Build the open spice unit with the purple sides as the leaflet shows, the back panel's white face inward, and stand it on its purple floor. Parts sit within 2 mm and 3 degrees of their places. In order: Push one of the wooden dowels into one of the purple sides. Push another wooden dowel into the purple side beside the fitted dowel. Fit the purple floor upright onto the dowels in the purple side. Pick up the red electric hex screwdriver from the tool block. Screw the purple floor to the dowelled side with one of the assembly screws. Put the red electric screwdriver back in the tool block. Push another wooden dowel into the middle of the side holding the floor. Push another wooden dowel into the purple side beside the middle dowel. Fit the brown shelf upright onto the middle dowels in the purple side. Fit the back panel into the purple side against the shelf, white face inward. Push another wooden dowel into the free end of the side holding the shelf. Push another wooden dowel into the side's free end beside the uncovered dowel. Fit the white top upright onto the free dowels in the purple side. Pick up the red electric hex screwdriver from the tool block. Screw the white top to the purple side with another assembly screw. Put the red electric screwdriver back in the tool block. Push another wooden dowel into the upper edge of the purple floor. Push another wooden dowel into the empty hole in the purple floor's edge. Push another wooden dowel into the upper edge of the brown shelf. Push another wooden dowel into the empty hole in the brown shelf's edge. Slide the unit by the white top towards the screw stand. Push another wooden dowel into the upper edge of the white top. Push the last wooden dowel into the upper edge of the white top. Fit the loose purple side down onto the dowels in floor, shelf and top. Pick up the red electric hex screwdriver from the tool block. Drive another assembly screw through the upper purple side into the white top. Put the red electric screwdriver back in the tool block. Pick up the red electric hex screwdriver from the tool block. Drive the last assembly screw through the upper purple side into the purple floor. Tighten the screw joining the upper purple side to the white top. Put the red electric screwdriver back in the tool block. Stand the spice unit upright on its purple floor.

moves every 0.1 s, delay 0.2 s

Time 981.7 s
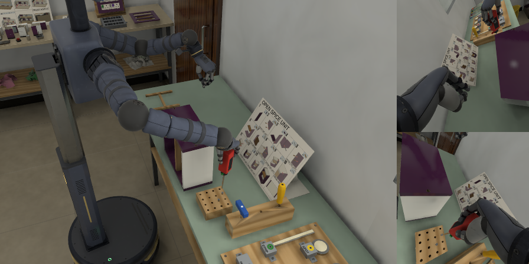C539 R525742508496600505537497593026t511523624i520556623m504573627r488570622l470564610e452662465 L507723612498600499420499560000t514464620i525449626m505451626r490456554l478457549e429706667

R523477486500519499500t497530490 Lt506462481i493521489m498519486r500501502
R523478486500518500500i500504501r500493498 Lt507460475i493522487m500519485r500500499l501500500
R522478487500518500500t498529491m501480493r500494498 Lt505473483i495516491m500514490r500499497l500499498
R521478487500518500500l503495499 Lt503481488i497514493m498511492
R521479487500518500500 Lt501489493i499510496m498507496r500499498l500499498
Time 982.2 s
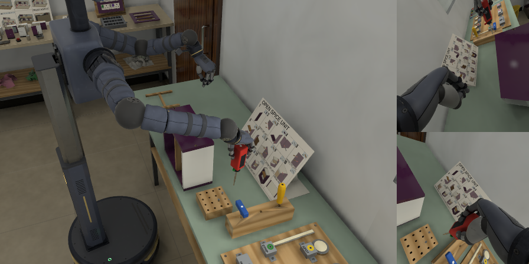C539 R536731501498600506563497578027t510522624i521556623m505573627r488570622l470565610e450659464 L507723612498600499420499560000t515452617i523453624m505455622r490458559l478459553e429706667

R520482488499519499500t499529491 Lt499495497i501507498m498503499r500499498l500499498
R518486489499519499500i500505501r500495499l503495499 Lt497503500i501503499m497499502r500499498
R517490490500518499500t499528491 Lt496511502i499496501m498495503r500499498l500499498
R515494491500518499500 Lt497514503i500495501m500494503l500500499
R513498492500518499500t499528491 Lr500501502l501501502
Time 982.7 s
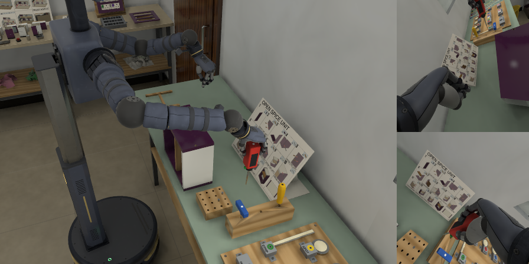C539 R548721493500600506587497549027t511522625i521557623m504573627r488570622l471564610e451659465 L507723612498600499420499560000t515455617i525453625m504456623r490457555l478457550e429706667

R512501493500518500500 Lt499504502i501497501m500498501r500502504l501502504
R511504494499518500500 Lt502480493i498507497m500510494r500502505l501502505
R509507495499519500500t500528492l504495499 Lt506462481i495516491m499519487r500501502l501501502
R508509496499519499500 Lt507460476i494519488m500520485r500499500
R508510495499518499500 Lt506470482i496514491m500515489r500499497l500499498
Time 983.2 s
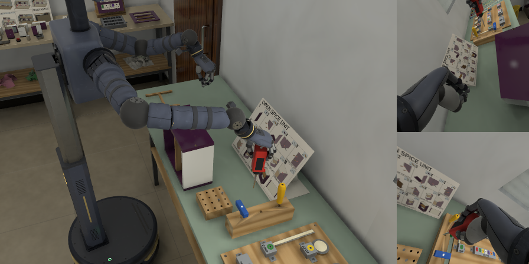C539 R555722489503600505598497517027t512522624i521557623m504573627r488570622l471564610e453661466 L507723612498600499420499560000t513459618i524455624m503455623r490458559l478459553e429706667

R507511495500518500500 Lt503479487i498513493m498512491
R507511496500519500500t500528491i499503501l504497499 Lt502486491i500509496m498509495l500499498
R508510496499519499500 Lt500493495i501506498m498505497r499499498l500499498
R508510496499518499500 Lt498500499i502501500m497500501r499499498
R508510495499518499500 Lt497509502i500494502m498497502r500499498l500499498
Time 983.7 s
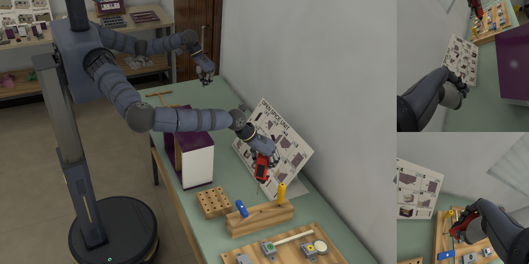C539 R560729487504600503598496483027t513523625i521557623m504573627r488570622l472564610e457666467 L507723612498600499420499560000t516456618i525453624m507454623r490458556l478458551e429706667

R508511495499518499500 Lt498512503i501494502m500495503r500499499l500500499
R508511496500518499500t500527492l504498499 Lt498511503r500500502l501501502
R507512496500518500500 Lt500494498i498505499m500503498r500501504l501502504
R507514496499518500500 Lt504472487i495516493m499514491r500502504
R506516497499515500500 Lt507458475i492524487m499522484r500501502
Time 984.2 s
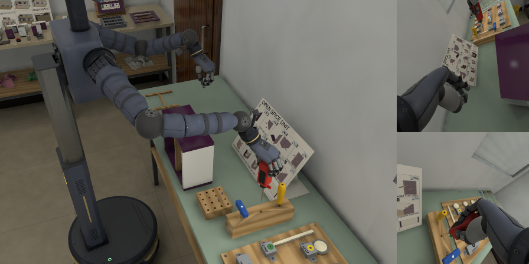C539 R565735484507600501587495451027t513523625i521558624m504573627r488570622l472565609e462675471 L507723612498600499420499560002t513466620i526448626m504450625r490457555l478458550e429706667

R503519499499509500500t501527492l503499499 Lt506466479i493516490m497518486r500500499l500499499
R501517500 Lt503473484i495510494m496514490r500499497l500499498
R499509500 Lt502481489i498508496m497511493
Lt501489493i500506498m497507496r500499498l500499498
Lt499496497i500501500m497503499r500499498l500499498
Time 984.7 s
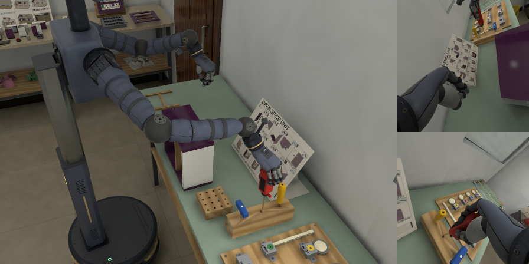C539 R567745483506600499577494436027t513523625i521558624m504573627r488570622l473566609e468684477 L507723612498600499420499560000t514456618i522454624m507453623r490457556l478458551e429706667

Lt498505500i500496501m498500501r500499498
R499499501 Lt498514504i501493503m502495504r499499498l500499499
Lm502495503r500500501l501501501
Rt502527492m501480492l503499500 Lt498507502i500498501m501497501r500501504l501502503
Lt502481493i496511496m499510494r500502505l501502504
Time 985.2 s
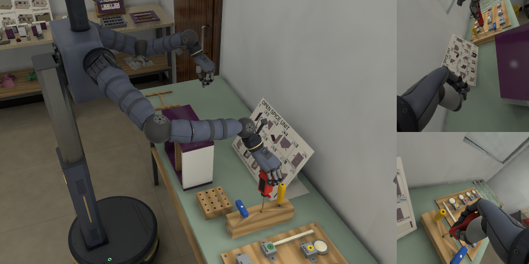C539 R567745483507600499577494436027t513523625i521558624m504573627r488570622l473566609e467685477 L507723612498600499420499560000t513462619i526450625m504451625r490456554l478457549e429706667

Lt506463480i493521489m498519486r500501503
Lt508461476i492522487m500520485r499500500l500500501
Lt505473483i495515490m500515489r500499497l500499498
Lt502482489i497513493m498512492
Lt500490493i498510496m498508495
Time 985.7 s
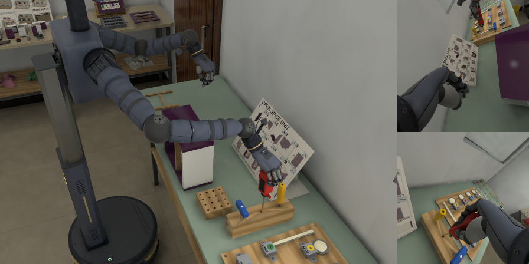C539 R567745482507600499577494436027t514523625i521558624m504573627r488570622l473566609e467685477 L507723612498600499420499560000t515452616i523453624m505454623r490458558l478459553e429706667

R496500501 Lt499497497i500506499m498504498r500499498l500499498
R494502501 Lt497503500i501502500m497500501r500499498
R496502500 Lt495511503i500496502m498496503r500499498l500499498
R499501500 Lt496514504i500495502m500494504r500499500l501500500
R499501500 Lr500501502l501501502
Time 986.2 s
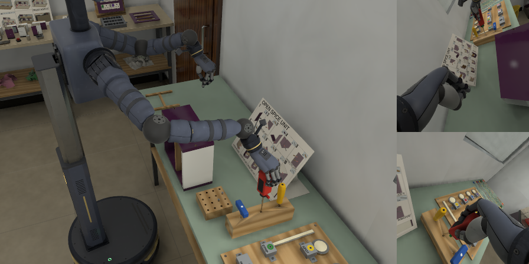C539 R566746483507600499577494436027t515523625i521558624m503573627r488570622l474566609e467684476 L507723612498600499420499560000t515455616i526452625m504455623r490456554l478458549e429706667

R499502500l501499499 Lt498505501i500499500m500498500r500502504l501502504
R499502500 Lt502480492i496511495m499510493r500502504l501502504
R499502501 Lt506463481i493520490m499519487
R499502500 Lt508461477i493521488m500520486r499500500l500499500
R499503500 Lt505473484i495515492m501515490r499499497l500499498
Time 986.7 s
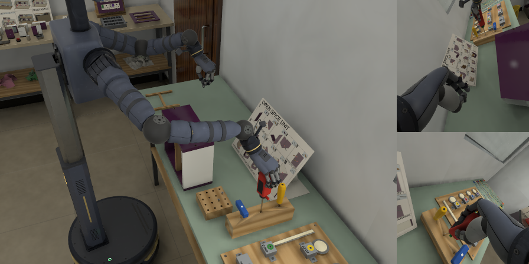C539 R566748483507600499577494436027t515523625i521558624m503573627r488570622l473566609e467685476 L507723612498600499420499560000t513458617i524454624m503454623r490458558l479460553e429706667

R499503501 Lt502483490i497512494m499513492
R500503501e502498501 Lt500490493i499509496m498509494l500499498
Rt502527492l500499500 Lt499497497i500506498m498505497r500499498l500499498
Lt497504500i501502500m498501500r500499498
Lt495512503i500496502m498497503r500499498l500499498
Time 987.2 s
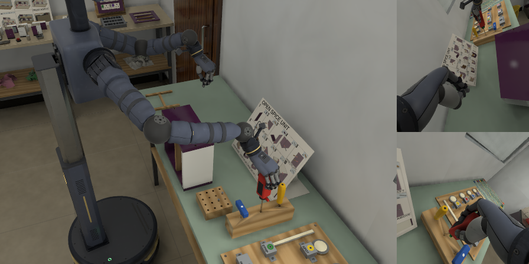C539 R566750482507600499577494436027t515523625i521558624m503573627r488570622l474566608e467685477 L507723612498600499420499560000t517453616i526453624m507455623r490457556l478458551e429706667

Lt497515504i501494502m501495504r500499499l500499500
R499500501 Lm501495503r500501502l501501502
R499501501 Lt497506501i500499500m501498500r500502504l501502504
R499503500 Lt502481493i496511496m500510494r500502505l501502504
R500504500t501526492i500502501m502480493l500498500 Lt506463481i493521490m498519487r500501503
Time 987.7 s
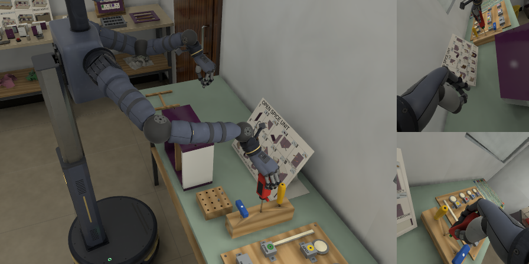C539 R566750483507600499577494436027t515524625i521558624m503573627r488570622l473566609e467685477 L507723612498600499420499560002t512466619i526448626m505451626r490457555l478458550e429706667

Lt507461476i492522487m499520485r500499500l501500500
R500505500 Lt504471482i496515491m500516488r500499497l500499498
Lt502479487i498513493m498513491
R500498500 Lt500486491i500509496m498509494l500499498
Rt500526492m502479492l501498500 Lt499493495i502505498m498505497r500499498l500499498
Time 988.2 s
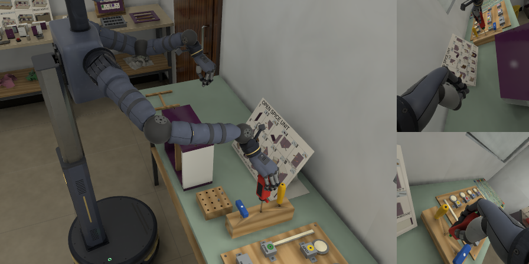C539 R566752482506600499577494436027t516524625i521559624m503573627r488570621l473565609e467685477 L507723612498600499420499560000t515455617i521454624m506454623r490457557l478459552e429706667

Lt497500498i502500500m497501500r500499498
Lt496509501i501494502m498497502r500499498l500499498
R499497501 Lt497513503i501492503m501495503l500500499
Lt497511503i501494502r500501502l501501502
Lt500493499i498504499m500504498r500502504l501502504
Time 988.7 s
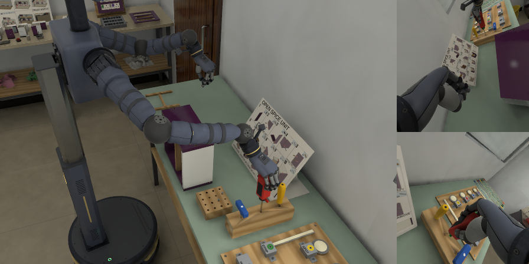C539 R566751483507600499577494436027t516524625i521559624m504573627r488570621l473565609e467685477 L507723612498600499420499560000t514460617i525452625m504453624r490457554l478457549e429706667

Lt504471488i494516493m499515491r500501504
R499497501 Lt508457476i492524487m498522484r500500502
Lt506466479i494517489m498518486r500499499l500499499
R500501501 Lt505474485i497509495m496516489r500499497l500499498
R501505500501500501500 Lt505482490i500504498m497513492
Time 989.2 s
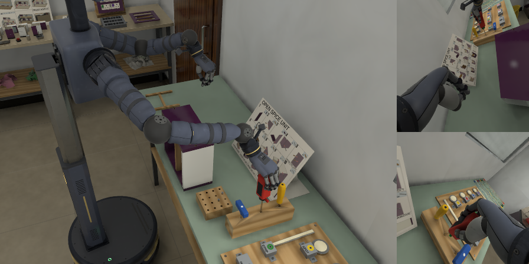C539 R566751483507600499577494436027t516524625i521559624m504573627r488570621l473565609e467685477 L507723612498600499420499560000t512456617i522459622m507452624r490458558l478459553e429706667

R501508500t499526491m501480492l501497499 Lt504490494i502502500m497509495r499499498l500499498
R502507500500500501500 Lt503498498i503499501m497505497r499499498l500499498
R500505501 Lt501506501i502493503m499502500r500499498
R499501501500500501500t498526492i499501500m502479492r500495499l501498500 Lt500513503i502492503m503497502r500499498
R499499501 Lr500501501l501501502
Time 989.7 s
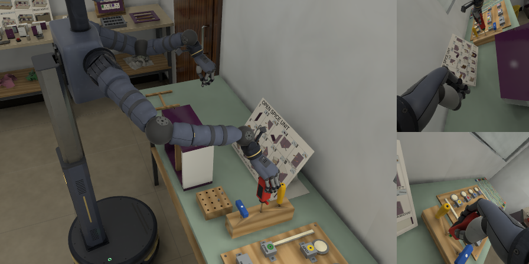C539 R567755482505600499577496436027t516524624i521559624m503573626r488569621l473564609e468687479 L507723612498600499420499560000t513455617i524456623m503452624r490456555l478457550e429706667

Lt500505502i500498500m501499500r500502504l501502503
Lt503481494i496510496m499510494r500502505l501502504
Lt506463482i493519490m498519487
Lt507460476i493521488m499520485r500499500l501500500
Lt505472483i495516490m500513490r500499497l500499498
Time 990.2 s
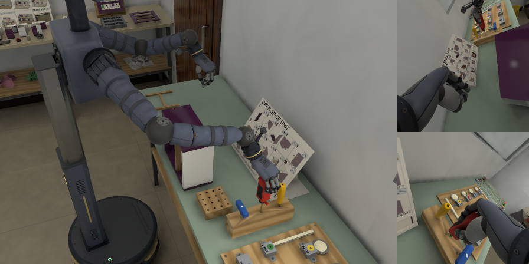C539 R567755483504600499577496436027t516524625i521559624m502573626r487569621l473564609e469688479 L507723612498600499420499560000t514462619i525452625m504452624r490458557l478459552e429706667

Lt503481488i497515492m499511492
R499499500 Lt501488492i499511495m498507496r500499498l500499498
Lt500496496i501508497m498503498r500499498l500499498
Rt497526492m503479492 Lt498503499i501503499m498499501r500499498
Lt496511503i499496502m498495504r499499498l500499498
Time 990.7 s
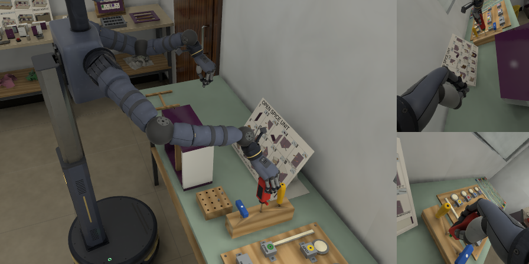C539 R567755482505600499577496436027t516524625i521559624m502573626r487569621l473564609e469688479 L507723612498600499420499560000t517453617i526453624m507456622r490457556l478458550e429706667

Lt497514504i500494502m501493504r499499500l500499500
R500501501 Lr500501502l501501502
R500509501 Lt499504502i499501500m501499500r500502504l501502504
R499516501 Lt503480493i497510496m500510494r500502504l501502504
R499519501 Lt506462481i494518490m498519487
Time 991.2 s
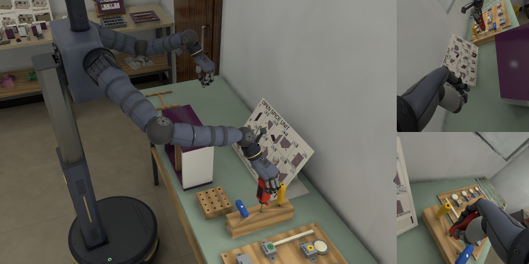C539 R567756483505600499577496436027t515523625i521558624m503573626r487569621l473564609e469688479 L507723612498600499420499560001t513466620i525451625m505450626r490457555l478458550e429706667

R500517501 Lt507460476i493520488m499520485r500499500l501500500
R499509500 Lt505471482i495515491m499515489r500499497l500499498
Lt503479487i497513493m498512492
Ri500502501m502480493 Lt501486492i499510496m498508495l500499498
Lt500494495i501507498m498504498r500499498l500499498
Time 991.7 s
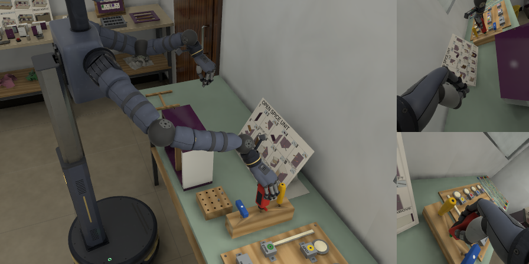C539 R567764482505600499577496436027t515523625i521558624m503573626r487569621l473564609e470692482 L507723612498600499420499560000t515454618i522453624m506455622r490457557l478459552e429706667

Lt498501498i501502499m497500500r500499498
Lt496509502i499496502m498496503r500499498l500499498
R500501501t498518496m501486496r500497499l500499500 Lt497512503i501494502m501494504r500499499l501500500
Rt499504499i500501500m500497499r500499500 Lr500501502l501501502
Rt500499500m500501500r500501500l500501500 Lt499504501i500499500m500499500r500502504l501502504
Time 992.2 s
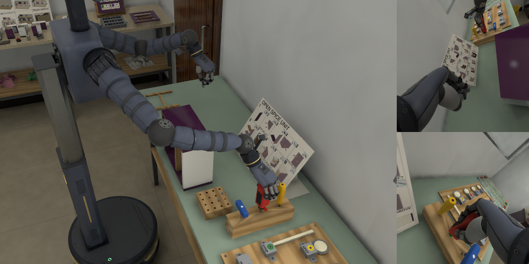C539 R566764482505600499577496436027t515523625i521558624m504573626r488569621l473564609e470692482 L507723612498600499420499560000t515457617i525452625m504455623r490456554l478457549e429706667

Rt500498500i500503500m501502500r500502500l500503500 Lt503480493i496512495m499510493r500502505l501502504
Rt500497500i500505501m501503500r500504500l500504500 Lt506462481i493521489m498519486r500501503
Rt500496500i500509501m501504500r500506500l500506500 Lt507460476i492521487m500519485r500499500l501500500
Rt500489500i500523501m500512499r500513500l500515500 Lt505473483i495515491m500514490r500499497l500499498
Rt500484499i500526500m500518498r500517500l500522499 Lt503482489i497514493m499511493
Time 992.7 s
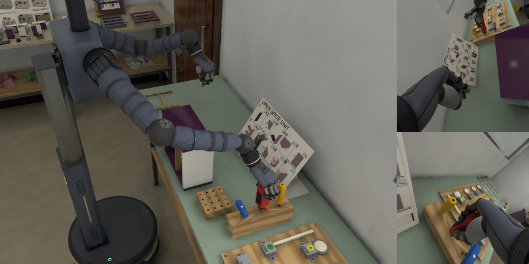C539 R567764483504600499577496436032t515521625i522560624m503576627r487572622l472567609e470692482 L507723612498600499420499560000t515454617i524454624m503455622r490458559l479460553e429706667

Ri500520500m500511498r500513500 Lt501489493i498510496m498508496l500499498
Rm500503499 Lt499496497i501507498m498504499r500499498l500499498
Rt500498500i499503500 Lt498503500i501504499m498499501r500499498
Lt496511502i500497501m498495503r499499498l500499498
Lt497514504i500495502m501493504l500499500
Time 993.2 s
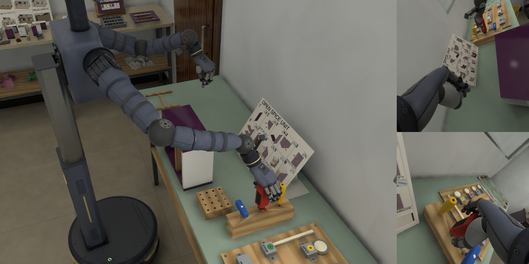C539 R566764483504600499577496436070t515504624i522589625m504591625r487590622l472590608e470692482 L507723612498600499420499560000t516453617i526453625m505456623r490457556l478458550e429706667

Rm500499500 Lt497513503r500501502l501501502
Lt498506501i500499500m500498500r500501504l501502504
Lt502481492i496512495m499510493r500502504l501502504
Lt506463481i493520490m498519487r500501502
Lt507461477i492521488m500520486r500500499l500499500
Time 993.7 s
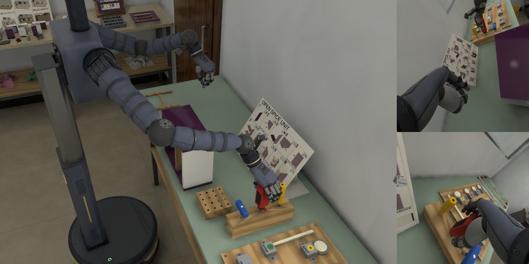C539 R567764483504600499577496436070t515504624i521589625m504590625r487590622l472590608e470692482 L507723612498600499420499560001t513466620i525449626m504451625r490458557l478459552e429706667

Lt505473484i495515491m500514490r500499497l500499498
Lt502483490i497513494m498512493
R500500499 Lt500490494i498510496m498508495r500499498l500499498
Lt499497497i501507498m498504499r500499498l500499498
Lt497503499i502505498m497499501r500499498
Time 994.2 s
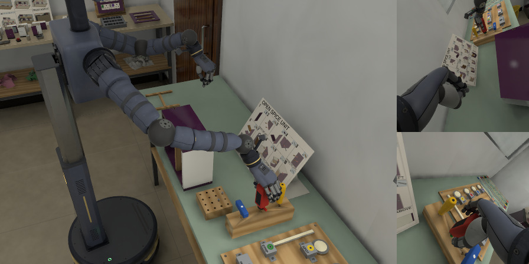C539 R567764483504600499577496436070t515504624i521589625m504589625r487590622l472590608e470692482 L507723612498600499420499560000t516452617i521449626m506456622r490457556l478458551e429706667

Lt495511502i499497501m498495503r500499498l500499498
Lt497514504i500494502m500493504r500499500l500500499
R499499500500504500500 Lr500501502l501501502
R499499499500508501500 Lt497507502i500499500m500498501r500502504l501502504
R499499498500511501500 Lt502481493i496511496m500510494r500502505l501502504
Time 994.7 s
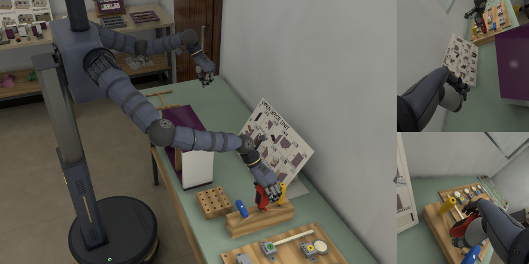C539 R567765482504600499576496436070t515504624i521589625m504589625r487590622l472590608e470692482 L507723612498600499420499560000t514463619i525449626m504452625r490456554l477457549e429706667

R499499498501512501500 Lt506463480i493521489m499519486r500501503
R498500498501512501500 Lt508460476i493522487m500519485r500499500l501500500
R498499498500511502500 Lt505472483i495516491m500515489r500499497l500499498
R498499498500511502500 Lt502481489i497513494m498512492
R498499498500511501500 Lt500489493i499510496m498509495l500499498
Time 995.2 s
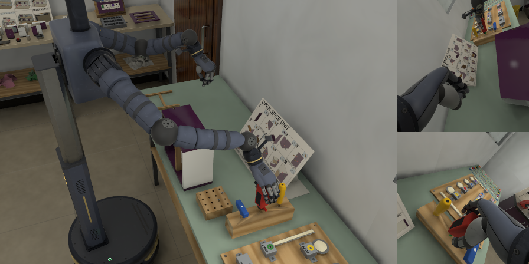C539 R566764481502600500562498421070t515504624i521589625m504589625r487590622l472590608e472694485 L507723612498600499420499560000t515452616i522453624m505455623r490458558l479459553e429706667

R499499498500508501500l500501500 Lt499496496i500507497m498505497r499499498l500499498
Lt496503499i500503499m497500500r499499498
R500500500500501500500 Lt495511502i500496501m498496502r500499498l500499498
Lt497514504i501494502m501494503r500499499l500499500
Lm501495503r500501502l501501502
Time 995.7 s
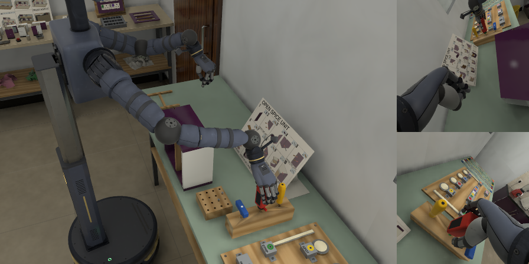C539 R565764480500600500551500414070t515504624i521589625m504589625r487590622l472591608e474696489 L507723612498600499420499560000t515455616i525453625m504455623r490457555l478458550e429706667

Lt499504502i500499500m501499500r500502504l501502504
Lt503480493i496511496m500510494r500502505l501502504
Lt506462481i493520490m498519487r500501502
R499499500 Lt507460476i492521488m499520486r500499499l501500500
R498499500 Lt504472483i495516491m500515489r500499497l500499498
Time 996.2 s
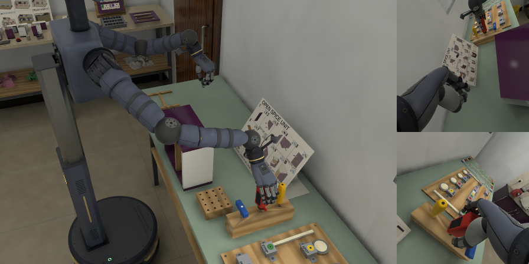C539 R565764480500600500550500414070t515504624i521589625m504589625r487590622l472591608e475696489 L507723612498600499420499560000t513462619i525451625m504453624r490458558l478459553e429706667

Lt502480488i497514493m498512492
Lt500488492i499510496m498509495r500499498l500499498
R500500500t500502500i500497500m500498500r500498500l501497501 Lt499495496i501507498m498505498r500499498l500499498
Rt500506500i500494500m500495500r500495500l500492501 Lt497502499i501502499m498500500r500499498
Lt496510502i500496502m498496502r499499498l500499498
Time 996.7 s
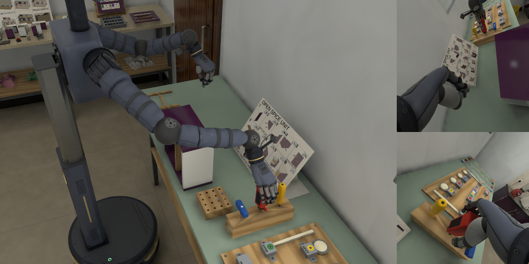C539 R565764480500600500550500414070t515504624i521589625m504589625r487590622l472591608e474696488 L507723612498600499420499560000t517454617i526453625m507455623r490457556l478458551e429706667

Rt500505500i500494500m500495500r500495500l500495500 Lt497513503i500494502m501494503r499499499l500500499
Rt500505500i500495500m500495500r500495500l500496500 Lr500501502l501501502
Ri500495500m500495500r500495500l500495500 Lt499504502i499500500m501499501r500502504l501502504
Rt500504500i500495500m500495500r500495500 Lt503480493i496512495m500510494r500502505l501502504
Rt500504500i500495500m500495500r500495500l500496500 Lt506462481i493521489m498519486r500501502
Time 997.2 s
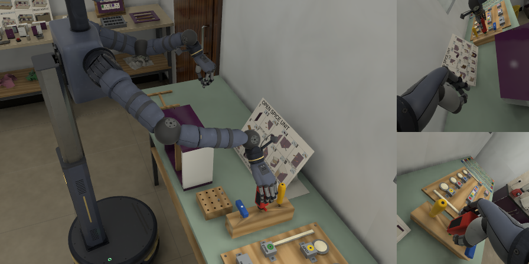C539 R565764480500600500550500414056t515511624i521581625m504583625r487583622l472582609e474696488 L507723612498600499420499560001t513465619i526448626m505451625r490456555l478457549e429706667

Rt500504500i500495500m500495500r500495500l500495500 Lt507461476i493521488m499520485r500499500l501500500
Rt500504500i500496500m500495500r500495500 Lt504472482i495515491m500515489r500499497l500499498
Rt500504500i500496500m500496500r500495500l500495500 Lt502480488i497513493m498512492
Rt500504500i500496500m500496500r500495500l500495500 Lt500488492i499510496m498508495l500499498
Rt500499500i500501500m500495500r500495500l500495500 Lt499495496i501506498m498504498r500499498l500499498
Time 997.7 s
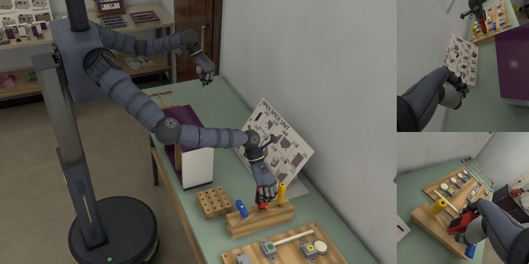C539 R565764480500600500550500414041t515517624i521574625m504574625r487575622l472574609e474696488 L507723612498600499420499560000t515453617i522453624m506455622r490457557l478459552e429706667

Rt501514498i500494499m500497499r500498499l500499500 Lt497502499i501502500m497500501r500499498
Rt503534490i500484496m500493498r500496499 Lt496510502i500495502m498496503r500499498l500499498
Rt505551478i500474492m501489496r501494498 Lt497513503i501494502m501494503l500499500
Rt505550476i499473491m501486495 Li501496501r500501502l501501502
R499493500t505550475i499470489m501483494r501493498l501497500 Lt499504502i499500500m501499500r500501504l501502504
